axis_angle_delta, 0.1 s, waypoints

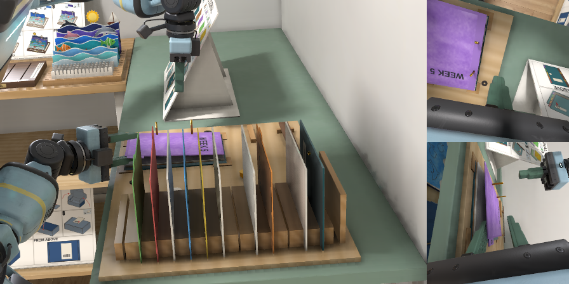R 328 199 50, 79 59 -14, 6 16 99, 36. L 435 379 119, -9 0 -100, 0 100 0, 0. Base. Camera 446 -1199 628, 4 92 -38, 100 -6 -5

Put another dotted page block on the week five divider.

right position: 0.0 0.0 0.1; rotation: 0.94 -0.03 -0.33 0.4
left position: 0.0 0.0 0.0; rotation: 0.14 -0.99 -0.03 0.4; gripper: 0.0
base: 0.0 0.0 0.0
